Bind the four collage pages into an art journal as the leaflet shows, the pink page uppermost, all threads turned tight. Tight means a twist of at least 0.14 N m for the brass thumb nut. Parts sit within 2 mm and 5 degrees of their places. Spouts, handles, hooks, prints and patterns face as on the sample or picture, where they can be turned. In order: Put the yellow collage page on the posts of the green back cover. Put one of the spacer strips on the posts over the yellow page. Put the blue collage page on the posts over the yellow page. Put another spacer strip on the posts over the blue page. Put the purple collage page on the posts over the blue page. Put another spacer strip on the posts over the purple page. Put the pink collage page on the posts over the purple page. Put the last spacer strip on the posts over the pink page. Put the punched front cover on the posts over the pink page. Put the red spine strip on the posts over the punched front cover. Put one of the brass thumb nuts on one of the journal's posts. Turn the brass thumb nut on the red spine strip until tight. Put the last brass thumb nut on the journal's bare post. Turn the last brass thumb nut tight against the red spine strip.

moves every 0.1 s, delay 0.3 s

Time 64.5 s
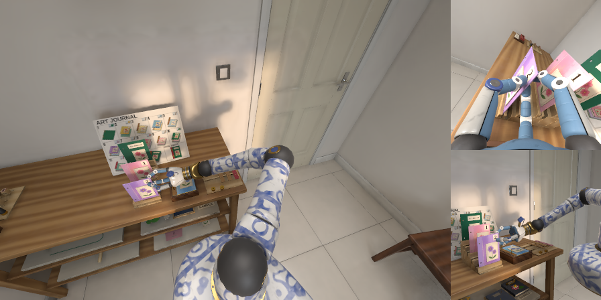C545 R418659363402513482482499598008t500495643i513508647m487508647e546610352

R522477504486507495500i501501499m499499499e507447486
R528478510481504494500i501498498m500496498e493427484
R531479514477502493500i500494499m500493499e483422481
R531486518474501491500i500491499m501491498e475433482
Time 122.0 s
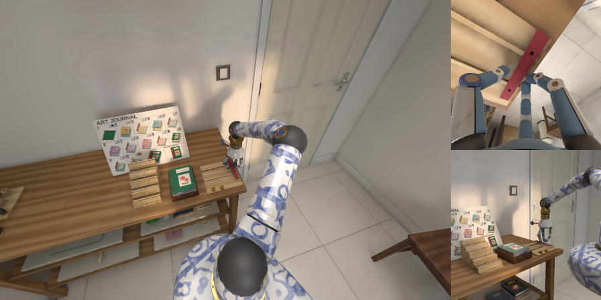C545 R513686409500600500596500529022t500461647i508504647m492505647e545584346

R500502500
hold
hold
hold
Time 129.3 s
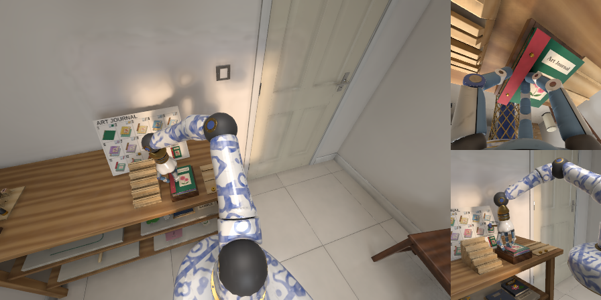C545 R438676382514599505595485529017t500466647i508503648m493503647e496577351

Rt500503500i510507500m491506500
Rt500504500i505503500
R499499500t500505500i501501500
Rt500504500
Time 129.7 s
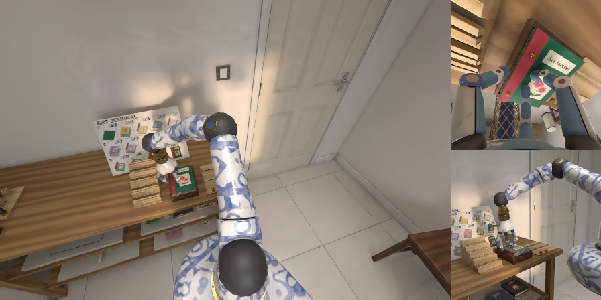C545 R438676382514599505595485529038t500462647i518510646m481510646e496577351

R498498500t500504500
R499495500t500504500
R501491499499500502500t500505500
R504487500498501505500t500505500
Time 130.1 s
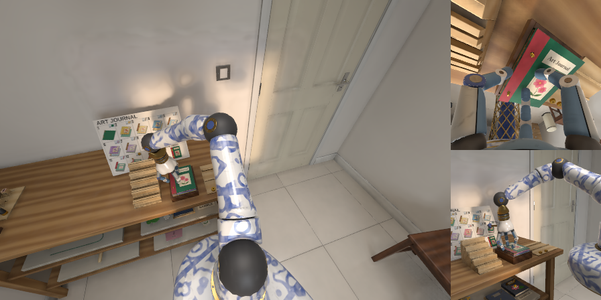C545 R438676382514599505595485529041t500467647i523513646m478513646e495577351

R506485500497501508500
R507487501497500508500
R506491500497500507500
R504494501498500505500
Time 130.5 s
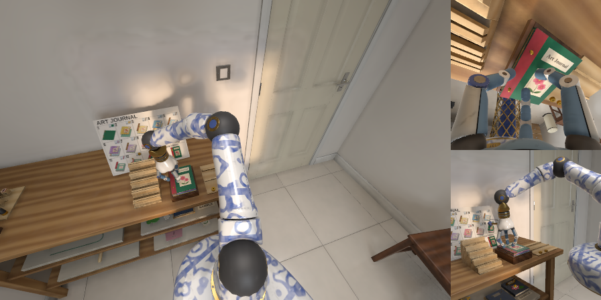C545 R438672381511599504595488528037t500472647i523513646m478513646e498575350

R502497500499500503500
hold
R500500500
hold
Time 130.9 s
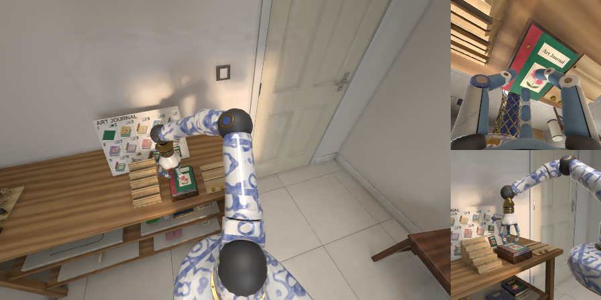C545 R440668382501600501596499528036t500474647i523513646m478513646e506573349

Rt500497501i502501501m498502501
Rt500484504i514508504m486508504
Rt500466505i531518505m469518505
Rt500456501i542524500m459524500
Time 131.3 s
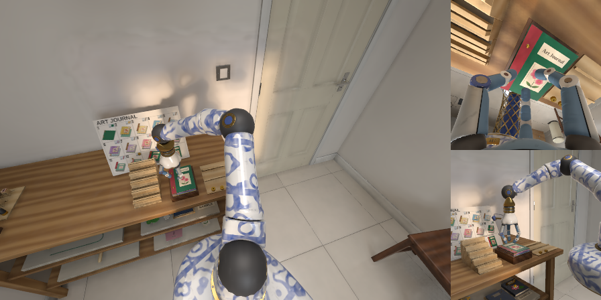C545 R440668382500600500596500528036t500474647i523513646m478513646e507573349

Rt500462496i536520496m464521496
Rt500476495
Rt500488497
hold
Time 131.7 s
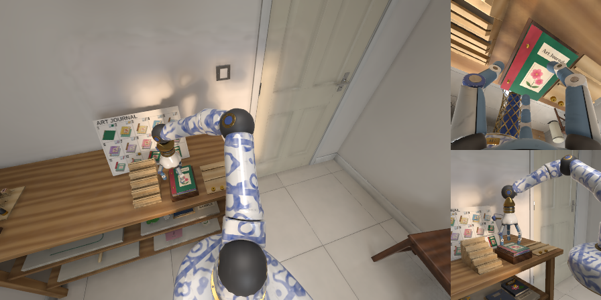C545 R440668382500600500596500528099t500442652i550529652m451529652e507573350

Rt500498499i501501499
Rt500501500
R504501499500496500500t500507500i495498500m505497500
R510502498500490500500t500512500i490495500m510494500
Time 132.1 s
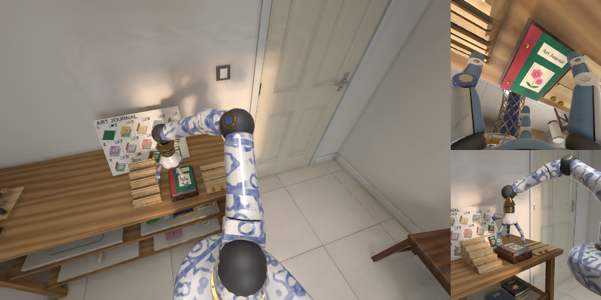C545 R440668382500600500596500528142t500417647i571540647m429541647e507573350

R516502498500483500500t500511500i490494500m510494500
R521503498500478500500t500509499i491495499m509495499
R524503497500476500500t500506500i491495500m509495500
R525503496499475500500t500505500i490494500m510494500
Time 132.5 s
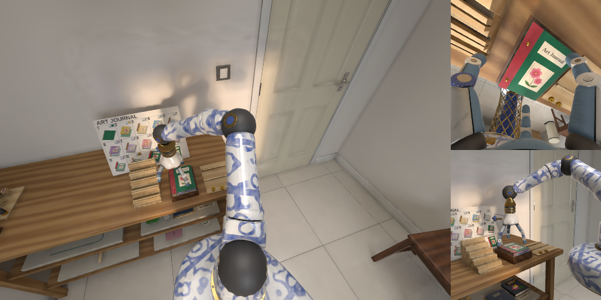C545 R442669381500600500594500535136t500424647i566538647m434538647e509573349

R526504497500474499500t500505500i490494500m510494500
R525504497500474499500t500507500i490494500m510494500
R525504496500474499500t500508500i490494500m510494500
R525504496499474499500t500508500i490494499m510494499
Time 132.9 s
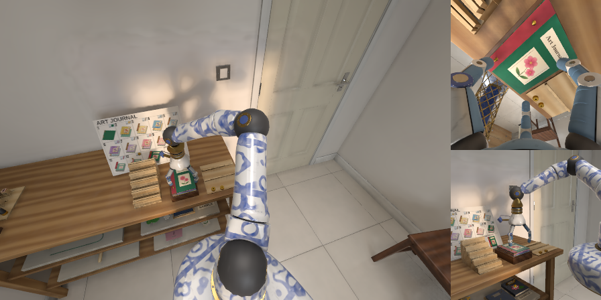C545 R452670380499600500577500564111t500434647i554531647m446531647e518573349

R525506497499475500500t500508500i490494496m510494496
R523507497499477500500t500508500i490494491m510494491
R520508497500479500500t500509500i489494487m511494487
R518510497500481499500t500510498i490494490m510494490
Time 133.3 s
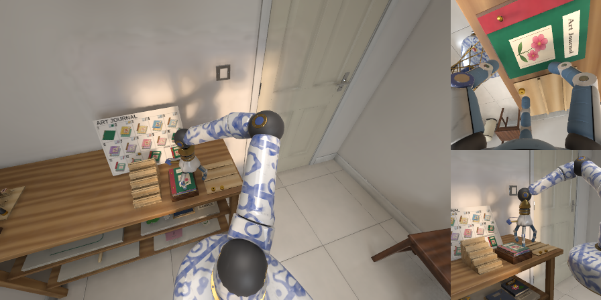C545 R462672378500600500547500589086t500443647i542524647m458524647e528573347

R518512498500482499500t500512492i490495494m510494494
R517513498500482499500t500512488i497498498m503498498
R516512498500483500500t500511488i496498499m504498499e516511499
R516512498500483500500t500510493i497498500m503499500
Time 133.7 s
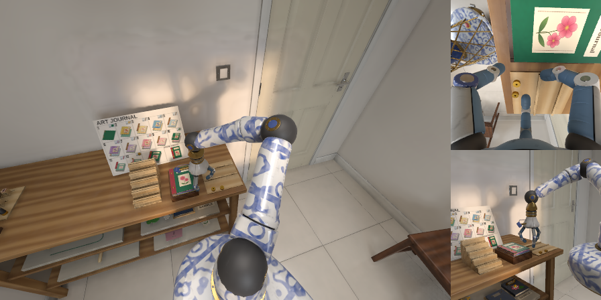C545 R471675377500600500517500599058t500454646i528516634m472516634e536576346

R516512498500484500500t500508497
R514511498500486500500t500505500i500500501m500499500
R511508498500489499500t500496502i497498498m503498498
R509506498500492499500t500494501i499500500m500499500
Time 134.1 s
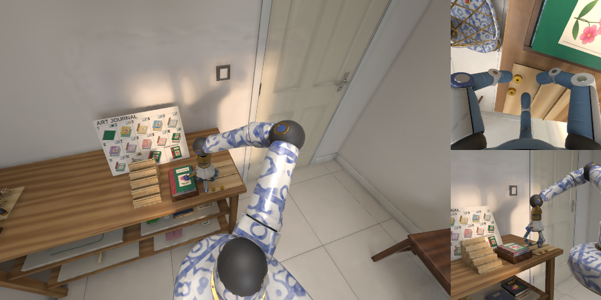C545 R478681376500600500491500600039t500469633i523513632m477513632e543580345

R506504499500495500500t500501499
Rt500506498i499500500m501500500
R500500500500499500500t500508497i496498498m504498498
Rt500500499i501500500m500501500
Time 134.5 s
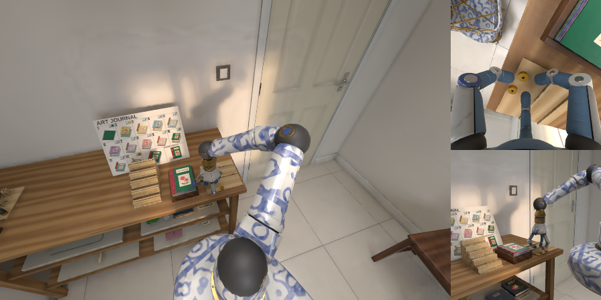C545 R483684375500600500474500596036t500470634i520512632m480511632e546582344

Rt500500501i501500500m500500501
R500502500t500500501i503501501m498501501
R501506500i501501501
R501509500
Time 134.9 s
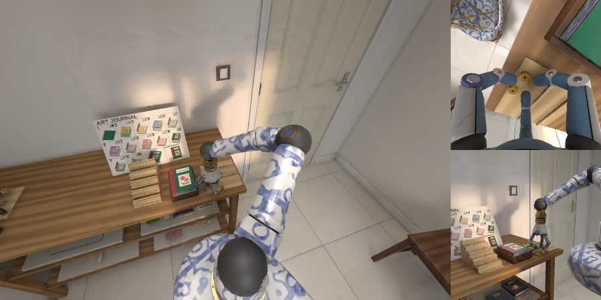C545 R484685375500600500471500596029t500476632i519511631m481511631e547582344

R501510500
R501510500
R501509501
R501507501
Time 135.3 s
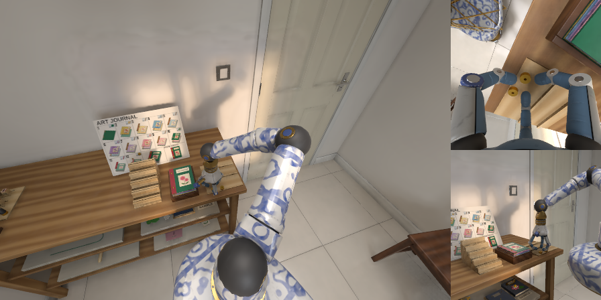C545 R484687375500600500471500596032t500475633i521512633m480512632e547584344

R500505500
R500504499
R500503500
hold
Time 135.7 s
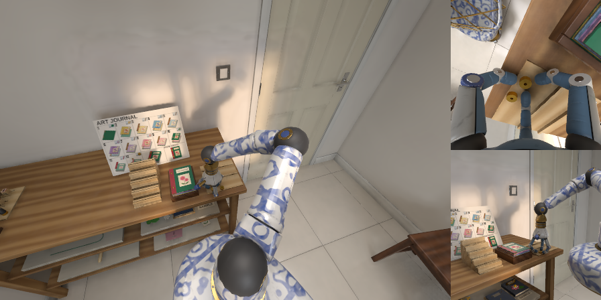C545 R484691375500600500471500596032t500476633i521512633m479512632e546586346

hold
hold
R500501500
hold
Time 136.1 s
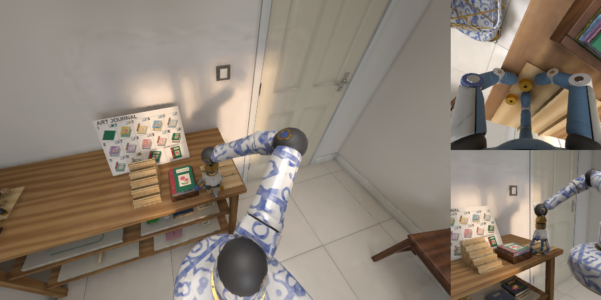C545 R484692375500600500471500596032t500476633i521512632m479512632e546587346

hold
R501501500
Ri501500500
Ri501500501
R500501500
Rm499501501
Rt500503500i499499501m502499501
Rt500505500i496498501m504498501
Rt500505500
Rt500499500i496498500m504498500
R500501500i496497500m504497500
Ri496497500m504498500
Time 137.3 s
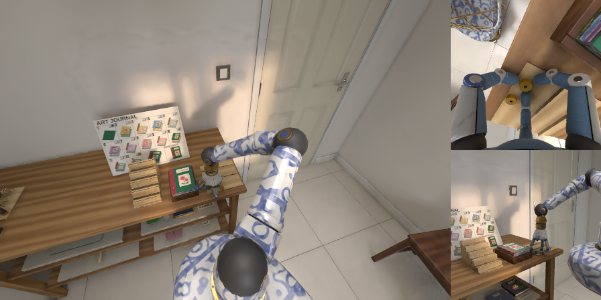C545 R484692375500600500471500596028t500478633i519511632m482511633e546587346

Ri496498501m504498501
Ri496498501m504498501
Rt500503499i499499499m502499499
Rt500505498i496498497m504498497
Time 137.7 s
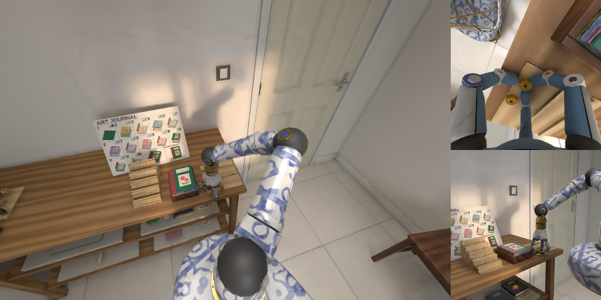C545 R484692375500600500471500596022t500477633i515508632m486508632e546587346

Rt500507497i494497495m506497495
hold
Rt500503498
Rt500502499
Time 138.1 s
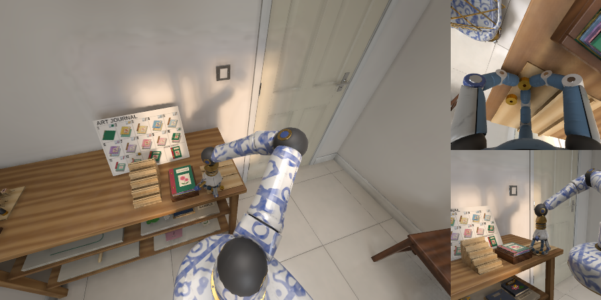C545 R484692375500600500471500596017t500480632i514507632m487507632e546587346

hold
hold
R500499500
R500497500
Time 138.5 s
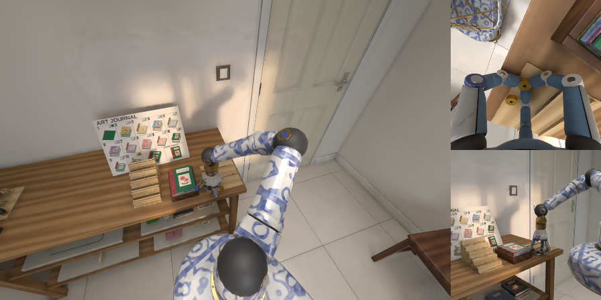C545 R484693375500600500471500596016t500481631i513507631m487506631e546587346

R500495500500499500500
R499491500500496500500
R497488499500491500500
R493485499499482499500
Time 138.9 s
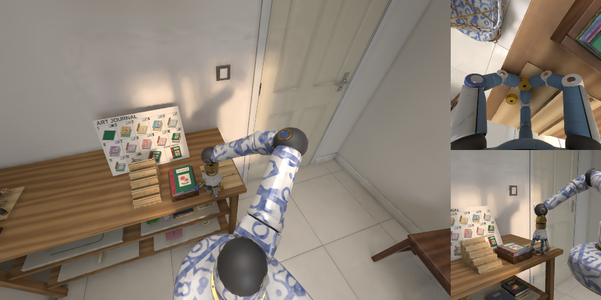C545 R484692375500600500471500596016t500481631i513507631m487506631e546586346

R491485499499473499500
R487486499500464500500
R486487498500458500500
R485487498500455500500i494498497e496505504
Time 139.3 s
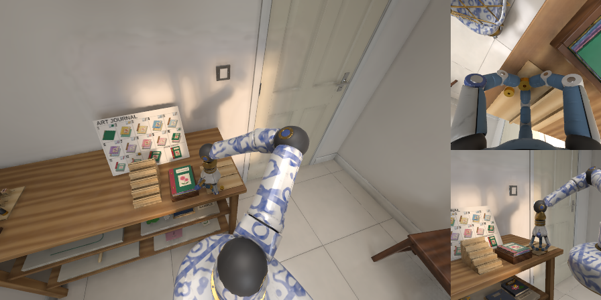C545 R482687375500600500453500588016t500481631i513507631m487506631e546584345

R484487498500454500500m506498497e496508505
R484487498500454499500
R484488498500454499500
R483490498499454500500
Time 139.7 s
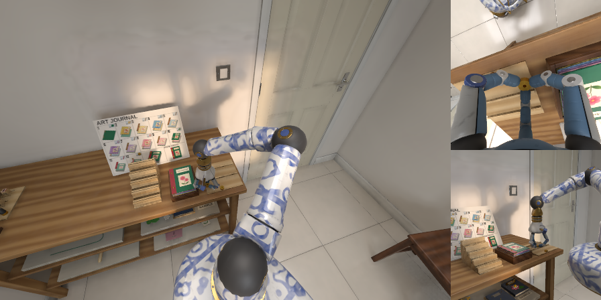C545 R477681374500600500411500545016t500481631i513507631m487506631e545585346

R481492497499454500500e486496505
R480494497500454500500e483495505
R478496496500454500500
R477497496500454500500e483504508
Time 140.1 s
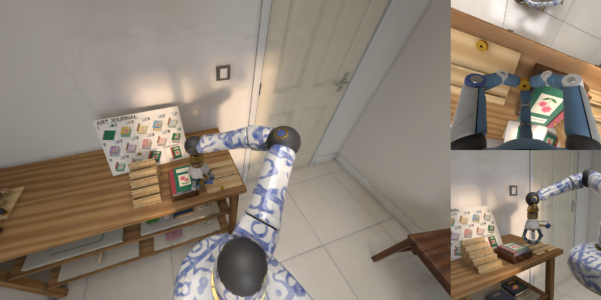C545 R469676373500600500402500480016t500481631i513507631m487506632e542587348

R476498496500454500500e479497506
R476498496500454500500
R477498496500454500500m506499497
R477498496500455500500e479498505
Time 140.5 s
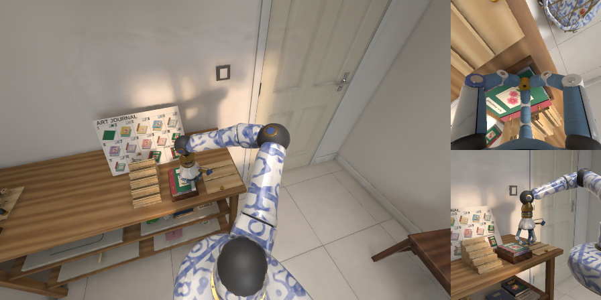C545 R460675372500600500436500423016t500481631i513507631m487506632e535586351

R476499495500454500500e478497504
R476498496501454500500
R478499496500454500500m506498496e480500503
R479498496500457500500e480498502
